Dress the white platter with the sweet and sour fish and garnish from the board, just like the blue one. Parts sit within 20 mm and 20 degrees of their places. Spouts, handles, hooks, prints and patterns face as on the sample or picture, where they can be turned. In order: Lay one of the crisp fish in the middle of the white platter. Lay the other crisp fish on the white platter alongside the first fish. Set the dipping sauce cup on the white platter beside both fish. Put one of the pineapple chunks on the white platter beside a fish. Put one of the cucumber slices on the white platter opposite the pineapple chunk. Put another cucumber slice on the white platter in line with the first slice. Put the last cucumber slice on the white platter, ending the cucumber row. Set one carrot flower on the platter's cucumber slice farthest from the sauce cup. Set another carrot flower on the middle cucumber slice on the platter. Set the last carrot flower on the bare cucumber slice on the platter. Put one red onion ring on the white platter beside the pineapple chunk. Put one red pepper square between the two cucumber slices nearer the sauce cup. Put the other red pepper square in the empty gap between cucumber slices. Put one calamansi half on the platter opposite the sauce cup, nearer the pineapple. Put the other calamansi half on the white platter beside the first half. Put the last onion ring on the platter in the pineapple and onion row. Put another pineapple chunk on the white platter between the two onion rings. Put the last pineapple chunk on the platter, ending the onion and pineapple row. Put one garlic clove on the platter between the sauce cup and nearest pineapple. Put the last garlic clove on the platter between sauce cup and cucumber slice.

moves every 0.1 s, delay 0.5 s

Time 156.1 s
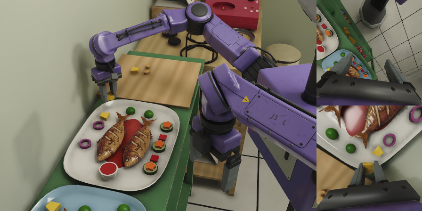C538 R453698511500600500413500451028e532630537 L529651382500600500556500417094e589605325

R484514455500530501500e480504462
R487522463499521501500
R492529477
R497530491
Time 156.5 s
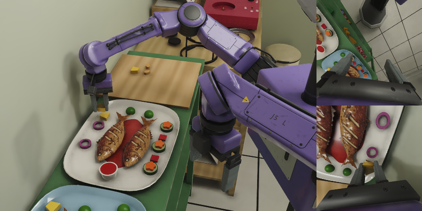C538 R449698496500600501400500491028e526627527 L529651382500600500556500417094e589606325

R500525499
R501516501
R501508501
hold
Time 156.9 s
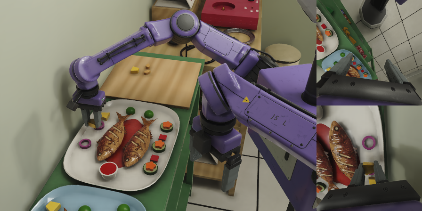C538 R444705481500600500403500526028e518628512 L529651382500600500556500417094e589605325

hold
hold
hold
R500500500500500500507
